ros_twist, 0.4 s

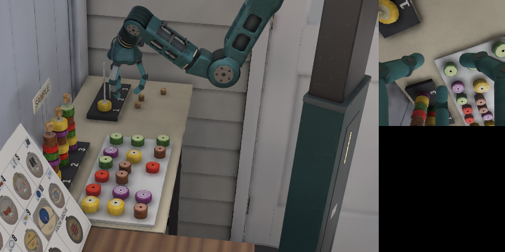R 467 137 147, 2 1 -100, -90 44 -1, 55, tips 0 -36 153, 31 18 152, -31 18 153. Base. Camera -451 1400 894, 42 -77 -48, -86 -51 6

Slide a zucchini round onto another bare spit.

twist: {linear: {x: -0.151, y: 0.084, z: -0.164}, angular: {x: -0.02, y: 0.00, z: -0.09}}
gripper: {position: 0.055}
thumb: {thumb_x: 0.000, thumb_y: 0.000, thumb_z: 0.000}
index: {index_x: 0.000, index_y: 0.000, index_z: 0.000}
middle: {middle_x: 0.000, middle_y: 0.000, middle_z: 0.000}
cmd_vel: {linear: {x: 0.000, y: 0.000}, angular: {z: 0.000}}
